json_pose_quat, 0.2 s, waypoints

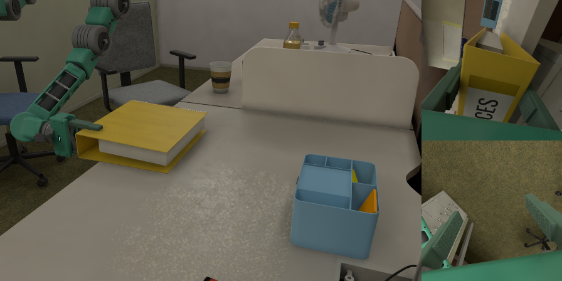R 403 -85 202, 0 0 -100, -34 -94 0, 104. L 478 465 34, 0 100 -2, 0 -2 -100, 70. Base. Camera 1265 1071 475, -85 -32 -42, -35 94 0
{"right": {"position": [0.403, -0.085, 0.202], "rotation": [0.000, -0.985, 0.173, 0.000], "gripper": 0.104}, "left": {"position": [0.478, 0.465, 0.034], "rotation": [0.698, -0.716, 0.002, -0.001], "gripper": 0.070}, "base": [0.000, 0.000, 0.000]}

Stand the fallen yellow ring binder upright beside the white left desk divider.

{"right": {"position": [0.403, -0.084, 0.202]}, "left": {"position": [0.476, 0.466, 0.044], "rotation": [0.699, -0.715, -0.012, -0.016], "gripper": 0.060}}
